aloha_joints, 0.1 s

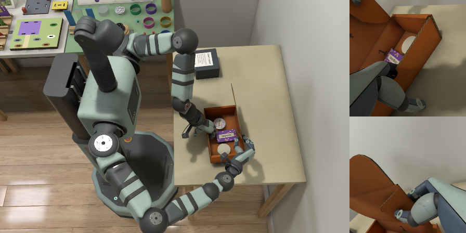R joints 83 53 78 97 -4 -18 -18, 552 -62 949, -18 96 -22, 98 18 0, 11, tips 11 19 104, 18 40 105, 3 44 105, -10 49 101. L joints 127 -9 51 119 50 8 34, 396 -7 820, -18 -2 -98, -98 -6 18, 54, tips 13 -5 105, 18 -72 105, 3 -72 105, -10 -73 102. Torso joints 657. Base. Camera 422 -620 2155, -11 46 -88, 99 12 -5
[2.212, -0.157, 0.889, 2.069, 0.874, 0.148, 0.600, 0.67, 0.013, -0.005, 0.105, 0.018, -0.072, 0.105, 0.003, -0.072, 0.105, -0.010, -0.073, 0.102, 1.449, 0.920, 1.362, 1.691, -0.078, -0.307, -0.309, 0.13, 0.011, 0.019, 0.104, 0.018, 0.040, 0.105, 0.003, 0.044, 0.105, -0.010, 0.049, 0.101, 0.657, 0.000, 0.000, 0.000]

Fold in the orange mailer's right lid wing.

[2.193, -0.156, 0.878, 2.054, 0.862, 0.136, 0.580, 0.75, 0.013, -0.006, 0.105, 0.018, -0.079, 0.105, 0.004, -0.080, 0.106, -0.010, -0.073, 0.102, 1.454, 0.956, 1.355, 1.686, -0.080, -0.347, -0.310, 0.33, 0.013, 0.012, 0.104, 0.019, 0.058, 0.103, 0.002, 0.057, 0.104, -0.010, 0.059, 0.102, 0.656, 0.000, 0.000, 0.000]
